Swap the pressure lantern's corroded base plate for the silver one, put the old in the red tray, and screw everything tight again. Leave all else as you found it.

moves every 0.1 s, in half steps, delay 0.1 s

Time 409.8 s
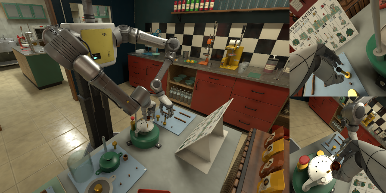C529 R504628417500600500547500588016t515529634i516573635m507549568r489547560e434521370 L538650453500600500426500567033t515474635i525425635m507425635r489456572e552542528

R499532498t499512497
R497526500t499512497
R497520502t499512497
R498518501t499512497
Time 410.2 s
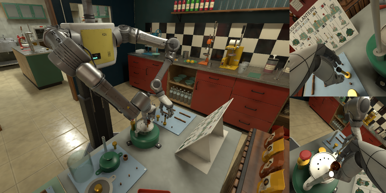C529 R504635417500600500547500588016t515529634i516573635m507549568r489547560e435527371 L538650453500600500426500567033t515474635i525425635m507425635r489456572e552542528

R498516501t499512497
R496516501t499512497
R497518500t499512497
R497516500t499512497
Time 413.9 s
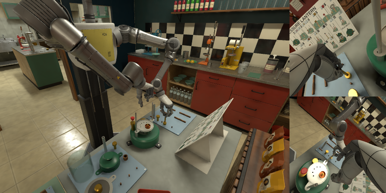C529 R497599415500600500564500577029t514520634i516582635m507547580r489543572e421494366 L538649453500600500426500567007t517460634i526439635m507436635r489454560e552541528

R394522461500582500500 L490412493500496500500t500487496e509436495
R395530462500582500500 L482396483500488500500t500487496e507430482
R398540463500582500500e403560469 L471388472500480500500t500487496e499434463
R398550463500582500500e400590471 L462384464502476499500t500487496e497434450
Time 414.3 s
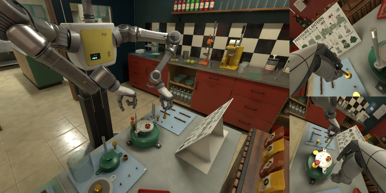C529 R475604406501600501597499525029t514520634i516582635m507547580r489543572e398496358 L536631451500600499423501563006t517460634i526439635m507436635r489454560e554529528

R397558461498580501500 L461384462503474500500t500487496e490432442
R397562461498582501500e415602492 L461384462503474500500t500487496e487426437
R399564464498580501500e423604499 L461384462502474499500t500487496m500508497e482428438
R419570474498564501500e455588504 L458384462502474499500t500487496e476424436
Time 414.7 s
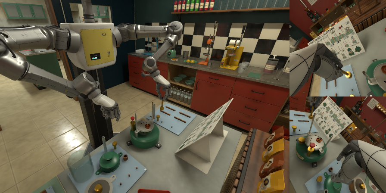C529 R453616397501600501593500463029t514520634i516582635m507547580r489543572e377516354 L528606442500600499412500548006t517460634i526439635m507436635r489454560e553513518

R447574483498542501500e488574504 L457390460502470499500t500487496e469426428
R474566492498522501500e505556504 L444432444503460500500t500487496e457460395
R492548499e512538503 L428484427503450500500t500487496e440498360
R500526500 L427536425502450499500t500487495e434536359
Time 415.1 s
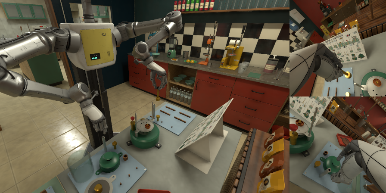C529 R440631393501600501575500433029t514520634i516582635m507547580r489543572e370532355 L518585432500600499403500525006t517460634i526439635m507436635r489454560e546500501

R498508501 L436572436500458500500t500487495e437564382
L455584461500470500500t499487496
L475578484499484498500t499487496
L490560497499492498500t499487496
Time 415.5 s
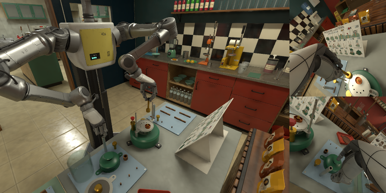C529 R439634392501600501574500433029t514520634i516582635m507547580r489543572e372534355 L504598418500600501400500493006t517460634i526439635m507436635r489454560e533512476

L498540501t499487496
L500520503t499487496
L500506503t499487496
Lt499487495
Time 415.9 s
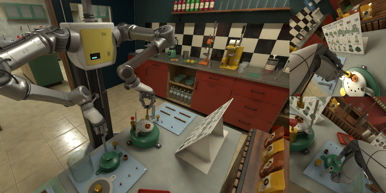C529 R440634393500600501575500433029t514520634i516582635m507547580r489543572e372534355 L503608417501600501401501489007t517460634i526439635m507436635r489454560e531520473

Lt499487495
Lt499487495
R501498504 Lt499487496
L501498504t499487496
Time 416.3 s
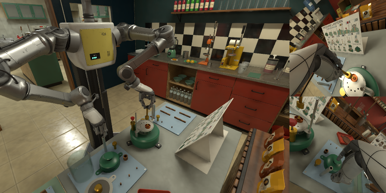C529 R439634392500600501575500433029t514520634i516582635m507547580r489543572e372534355 L503608417501600501401501490006t517460634i526439635m507436635r489454560e531520473

R504500505 L502498506t499487496
Lt499487496
R501498504 Lt499487496
Lt499487496
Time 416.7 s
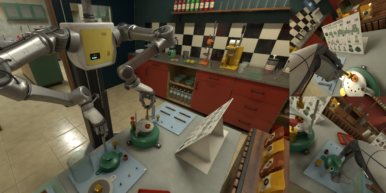C529 R440634393500600501575500433029t514520634i516582635m507547580r489543572e372535355 L503608418501600501401501490007t517460634i526439635m507436635r489454560e531520473

Lt499487495
Lt499487495
Lt499487495
Lt498487496
